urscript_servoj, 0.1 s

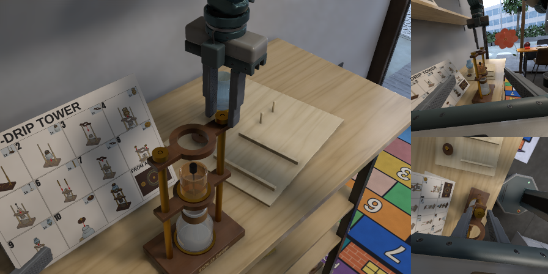R joints 128 6 -133 107 -54 49 160, 531 -7 1139, 0 0 -100, -100 -5 0, 38. L joints -2 67 -7 97 152 -69 87, 484 358 1112, 19 -98 -10, -98 -19 0, 128. Torso joints 839. Camera 189 480 1611, 46 -59 -67, -78 -62 1
servoj([2.2382, 0.1002, -2.3173, 1.8674, -0.9488, 0.8637, 2.7935]) # right
rq_move(179) # right
servoj([-0.0305, 1.1716, -0.1135, 1.7005, 2.6442, -1.2102, 1.5147]) # left
rq_move(0) # left
set_torso([0.839])

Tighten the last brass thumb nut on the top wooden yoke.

servoj([2.2374, 0.1007, -2.3167, 1.8670, -0.9491, 0.8651, 2.7905]) # right
